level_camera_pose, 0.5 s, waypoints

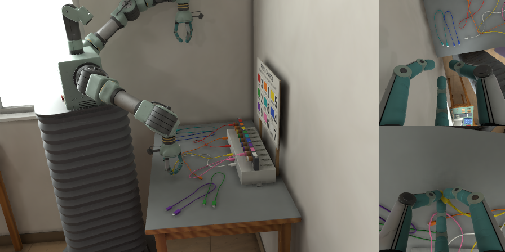R -135 862 1514, 1 100 2, 38 -2 92, 7, tips 0 -9 143, 12 5 144, -11 5 144. L -46 375 2043, 0 100 0, 37 0 -93, 30, tips 0 23 147, 20 -11 147, -20 -11 147. Camera 902, -3 39 92, 100 7 0
R466716629501600502538498592007t500500500i500500500m500500500 L489594761500600500537500407030t500500500i500500500m500500500

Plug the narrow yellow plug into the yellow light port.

R460714609492597477533525591000t500505497i479496488m519495489 L488594761500600500537500407031i501500500
